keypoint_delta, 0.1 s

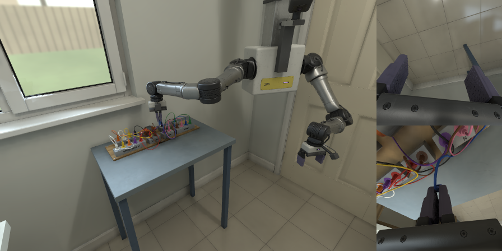R -187 417 981, 2 99 -15, 98 1 22, 5. L 587 606 784, 0 100 0, -99 0 -15, 94. Base. Camera 1371, -2 43 90, 100 5 0

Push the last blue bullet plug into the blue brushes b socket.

R518500510485500561475500565 L501500500 B500500500
